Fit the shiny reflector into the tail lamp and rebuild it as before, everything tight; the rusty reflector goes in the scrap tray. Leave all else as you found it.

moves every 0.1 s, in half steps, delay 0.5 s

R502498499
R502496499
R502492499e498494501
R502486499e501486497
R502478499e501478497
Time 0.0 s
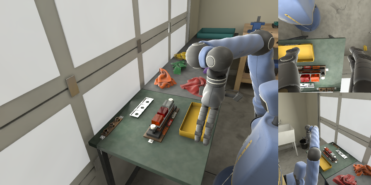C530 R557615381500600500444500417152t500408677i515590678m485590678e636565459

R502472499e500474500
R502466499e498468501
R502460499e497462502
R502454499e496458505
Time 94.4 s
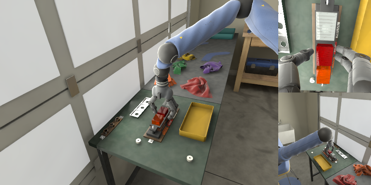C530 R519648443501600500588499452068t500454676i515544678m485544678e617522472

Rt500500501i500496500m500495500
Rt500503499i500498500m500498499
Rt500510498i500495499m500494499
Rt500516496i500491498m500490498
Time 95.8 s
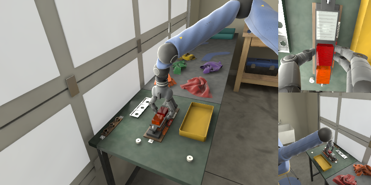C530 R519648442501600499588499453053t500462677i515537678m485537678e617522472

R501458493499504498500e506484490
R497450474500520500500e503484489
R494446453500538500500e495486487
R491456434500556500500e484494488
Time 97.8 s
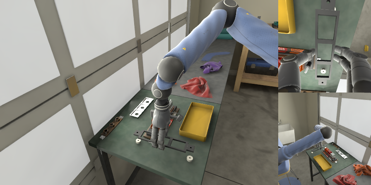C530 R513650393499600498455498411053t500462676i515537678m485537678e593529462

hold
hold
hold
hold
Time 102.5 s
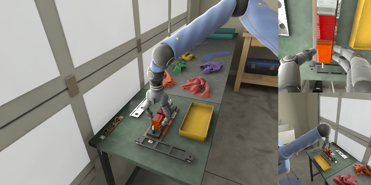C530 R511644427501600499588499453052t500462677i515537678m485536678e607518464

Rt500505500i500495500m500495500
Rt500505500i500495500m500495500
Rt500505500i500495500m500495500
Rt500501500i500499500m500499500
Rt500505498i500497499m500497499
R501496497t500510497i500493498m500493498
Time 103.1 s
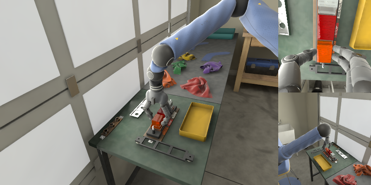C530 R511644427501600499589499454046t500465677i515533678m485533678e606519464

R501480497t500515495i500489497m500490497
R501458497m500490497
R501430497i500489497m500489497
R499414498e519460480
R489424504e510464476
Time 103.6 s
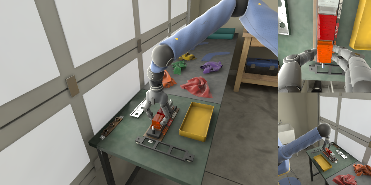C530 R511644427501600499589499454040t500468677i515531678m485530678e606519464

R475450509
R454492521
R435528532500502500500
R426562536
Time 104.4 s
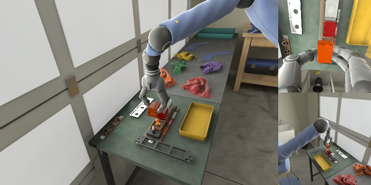C530 R506626430501600499589499454038t500470676i515530678m485530678e608510458

R492538502
R499522498
R501512497
R501504497
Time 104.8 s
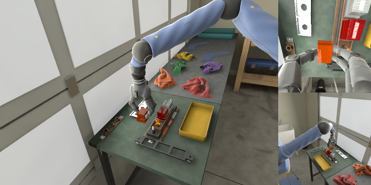C530 R491642438502600498588497453038t500470676i515530678m485530678e594521456

hold
hold
hold
R501498497t500506499i500494499m500494499
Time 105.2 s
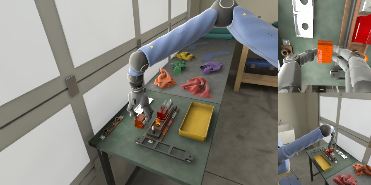C530 R488652439501600499588498453038t500470676i515530678m485530678e590527458

Rt500499500i500499500m500499500
Rt500499500i500502500m500502500
Rt500498500i500503500m500503500
Rt500497500i500504500m500504500
R501496497t500495500i500505500m500505500
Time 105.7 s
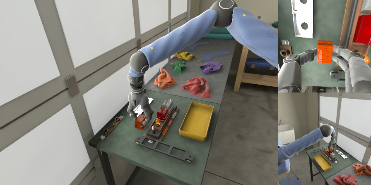C530 R488653439501600499588498453038t500470676i515530678m485530678e589528458

R501480497
R501458497
R503432496e510466485
R511416499e518456483
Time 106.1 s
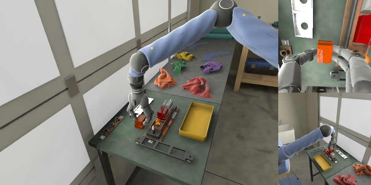C530 R488653439501600499588498453043t500467676i515532678m485532678e589528458

R536418503
R567430506
R600450511
R615468514
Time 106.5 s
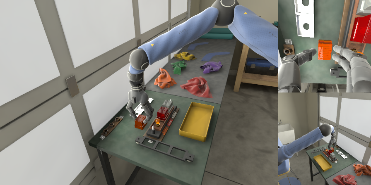C530 R488648439501600499588499453052t500462676i515536678m485536678e591526457

R606490510e586488539
R584508506
R547536501
R518556499
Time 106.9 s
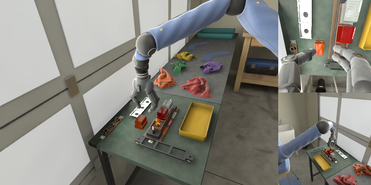C530 R498632440500600499588499453052t500462676i515537678m485537678e601516458

R502556499
R501542497
R503526496
R503514496
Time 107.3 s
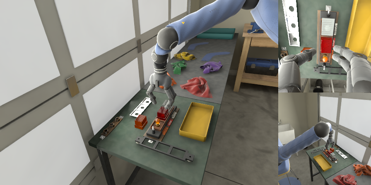C530 R518631442500600499588499453052t500462676i515537678m485537678e620512466

hold
hold
hold
hold
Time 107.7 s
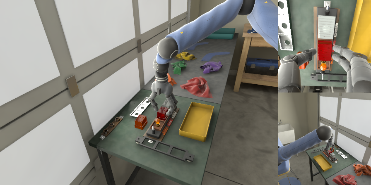C530 R519643443501600499588498453052t500462676i515537678m485537678e619518470

hold
R499496498
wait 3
R501500497t500505500i500495500m500495500
R501504497503500501500e496500497
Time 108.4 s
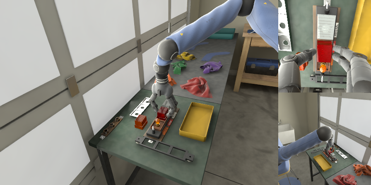C530 R519644443501600499588498453052t500462676i515537678m485537678e618519471

Rt500505500i500495500m500495500
Rt500505500i500495500m500495500
Rt500505500i500495500m500495500
Rt500501500i500499500m500499500
Rt500505499i500496499m500497499
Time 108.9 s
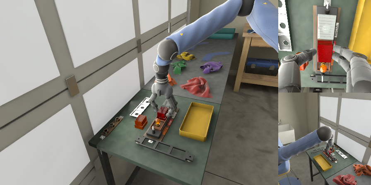C530 R519644443501600499588499453048t500464676i515535678m485534678e618519471

R501494497t500510497i500492498m500493498
R501480497t500514495i500489497m500489497
R501460497
R501434497t500514496i500488497m500488497
R498418497e514464481
R492426493e505466476
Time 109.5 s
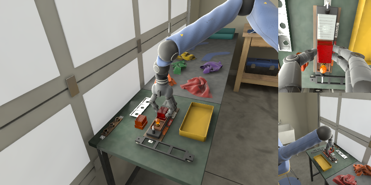C530 R519645443501600500588499453040t500468677i515531678m485531678e618519470

R477446488
R446468482
R417484471
R396502462
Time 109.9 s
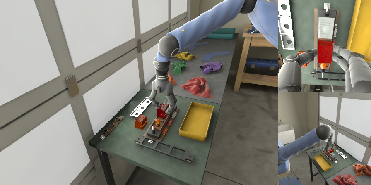C530 R519637443501600500588499453038t500470676i515530678m485530678e620515469

R387512458e393520448
R387526458e392528446
R393540459501502502500e396540448
R402558463e402554456
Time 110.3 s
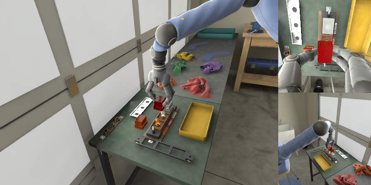C530 R514625441501600500588499453038t500470676i515530678m485530678e617510463

R412572469e412562465
R437578478e432562481
R464574485e454556496
R485556494e474544507
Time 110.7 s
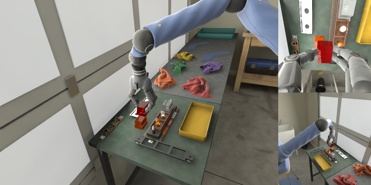C530 R490628433502600499588498453038t500470676i515530678m485530678e595513451

R496538497e487530510
R501522497e493520508
R501512497e496514505
hold
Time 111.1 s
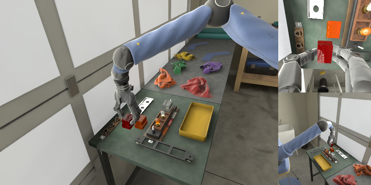C530 R471642427502600500588498452038t500470676i515530678m485530678e576524442

R502500499
hold
hold
hold
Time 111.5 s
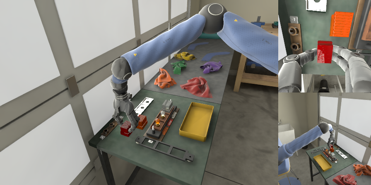C530 R469652426501600500588499452038t500470676i515530678m485530678e573530443

hold
R501498497t500507499i500494499m500494499
R501500497t500501500i500499500m500499500
Rt500499500i500502500m500502500
Rt500498500i500503500m500503500
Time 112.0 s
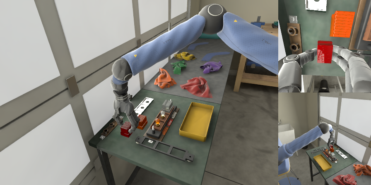C530 R469653426501600500588499452038t500470676i515530678m485530678e573530444

Rt500497500i500504500m500504500
R501496497t500494500i500506500m500505500
R501480497t500495500i500504500
R501460497
R502434499
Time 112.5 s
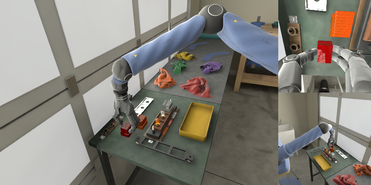C530 R469653426501600500588499452041t500468677i515531678m485531678e573530444

R507416501
R526408510
R549414523e551448510
R574428539e571452529
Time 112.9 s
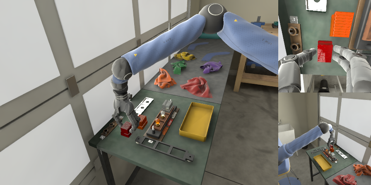C530 R469651426501600500588499452052t500462677i515536678m485536678e573530444

R592444550e584462545
R602458555e592472554
R605470556e592478554
R606482558e594486553
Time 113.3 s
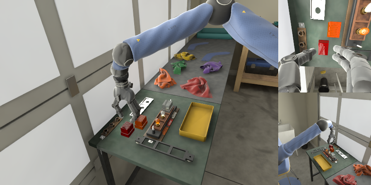C530 R473634428500600500588500452053t500462677i515537678m485537678e579521443

R608494559e594494553
R607506557e592504554
R602518555e587512553
R585538546e567522547
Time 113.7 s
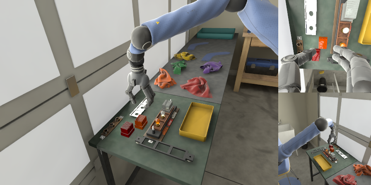C530 R493623439500600500588500452053t500462677i515537678m485537678e598511452

R565552535e547530540
R538564518e516536532
R515566506e494552535
R501554497e488560536
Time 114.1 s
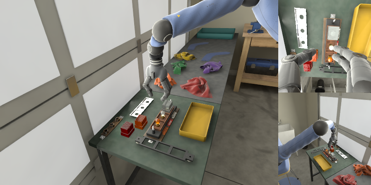C530 R516623452500600500588500452053t500462677i515537678m485537678e620509464

R501538497e492548527
R501520497
R503510496
R500504496
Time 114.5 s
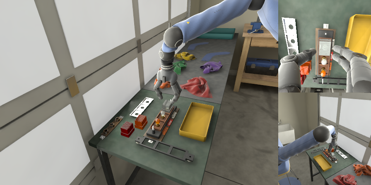C530 R528636459501600500588499452053t500462677i515537678m485537678e631514472

hold
hold
hold
R501498497500498500500t500504500i500495500m500495500
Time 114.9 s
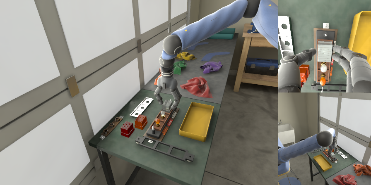C530 R528643459501600500588499452053t500462677i515537678m485537678e630523478

R501500497497498499500t500505500i500494500
Rt500505500i500494500m500495500
Rt500505500i500494500m500495500
Rt500505500i500494500m500495500
Rt500501500i500499500m500495500
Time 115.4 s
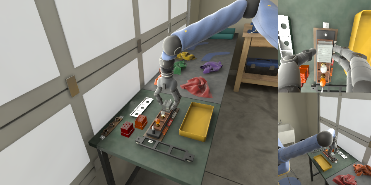C530 R528644459501600500588499452053t500462677i515537678m485537678e630524478

Rt500504499i500497499m500498499
R501494497t500509497i500493497m500494498
R501478497t500515496i500489497m500491497
R501456497t500515496i500489497m500490497
